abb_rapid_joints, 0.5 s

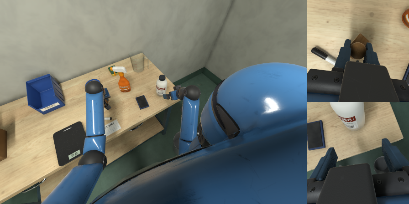R joints 38 -7 135 18 -92 -21, 432 -399 133, 63 -9 -77, -17 -98 -2, 94. L joints -26 32 81 -8 -91 18, 648 -22 104, 41 -4 -91, -10 -99 0, 29. Torso joints 740. Camera 91 -38 755, 47 -31 -83, -54 -84 0
T_ROB_R: MoveAbsJ [37.7,-6.8,134.7,18.2,-92.2,-20.7], vmax, fine, tool0;
T_ROB_R: g_MoveTo 93.8;
T_ROB_L: MoveAbsJ [-25.6,32.0,81.5,-8.1,-90.6,18.1], vmax, fine, tool0;
T_ROB_L: g_MoveTo 29.3;
Set_torso [740.5];

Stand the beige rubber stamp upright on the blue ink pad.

T_ROB_R: MoveAbsJ [42.0,-4.6,133.6,21.0,-93.7,-23.4], vmax, fine, tool0;
T_ROB_L: MoveAbsJ [-39.6,37.7,71.2,-16.2,-91.0,40.7], vmax, fine, tool0;
T_ROB_L: g_MoveTo 0.0;
